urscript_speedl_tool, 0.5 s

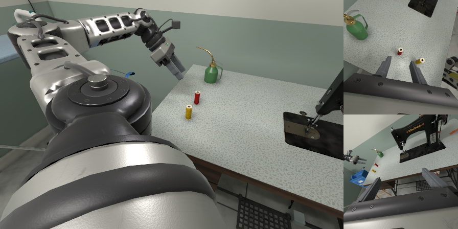R 358 182 -39, 15 38 91, 93 24 -26, 110. L 33 285 564, 63 77 -11, -17 1 -99, 50. Camera 420, 0 66 76, 100 0 0

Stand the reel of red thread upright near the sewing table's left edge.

speedl(in_tool([0.000, 0.000, 0.000, 0.00, 0.00, 0.00]), a=5) # right
rq_move(0) # right
speedl(in_tool([0.000, -0.001, -0.004, 0.00, 0.00, 0.00]), a=5) # left
rq_move(139) # left
